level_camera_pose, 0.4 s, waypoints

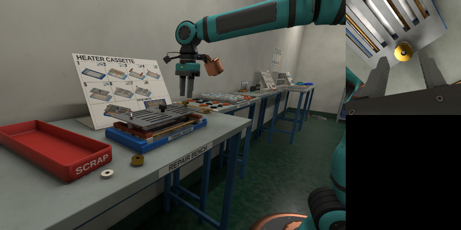R 56 93 706, 0 100 0, -47 0 88, 44. Camera 217, 1 25 97, 100 -3 0
R514523427500600500453500588044

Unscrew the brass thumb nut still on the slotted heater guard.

R514531427
